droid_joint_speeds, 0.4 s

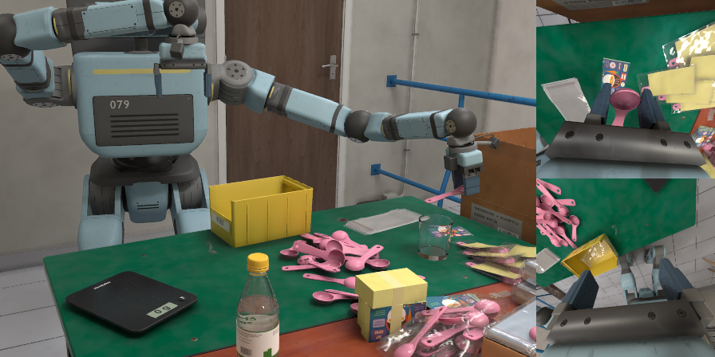R joints 111 4 -89 74 -70 98 -108, 585 77 396, 0 0 -100, 0 -100 0, 94. L joints 46 63 -25 63 51 -99 72, 585 800 133, 1 19 -98, 100 -3 0, 42. Torso joints 189. Camera 1870 -35 552, -94 22 -27, 23 97 1

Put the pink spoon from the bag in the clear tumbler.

[0.00, 0.00, 0.00, 0.00, 0.00, 0.00, 0.00, 0.00, 0.38, -0.13, -0.42, 0.33, -0.74, -0.15, 0.29, 0.57, 0.001]
